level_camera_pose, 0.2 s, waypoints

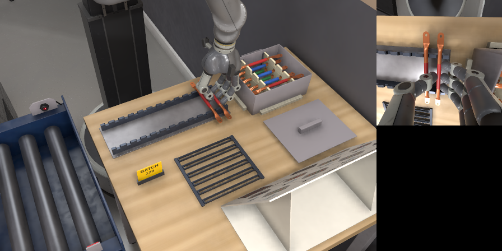R 78 836 863, -10 99 -5, 89 11 44, 5, tips 0 -16 176, 30 12 178, 0 13 178, -30 13 178. Base. Camera 1714, -1 75 66, 100 1 0
R519709466490599495589511544005t500500500i500500500m500500500r500500500 B500500500

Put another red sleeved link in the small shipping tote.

R519709466490599495589511544000t500516494i500491496m500494497r500492497
